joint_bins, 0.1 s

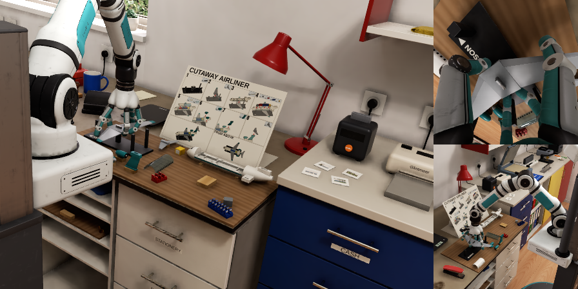R joints -30 40 96 2 43 113, 549 288 70, -1 2 -100, 10 -100 -3, 60, tips 0 -54 146, 89 -29 145, 14 26 144, -15 26 144, -89 -29 145. Torso joints 620. Base. Camera -449 -786 661, 77 51 -39, 60 -79 13

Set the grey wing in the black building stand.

128 128 128 128 128 128 114 128 125 129 133 127 125 132 133 128 124 133 128 123 127 125 128 128 128 128
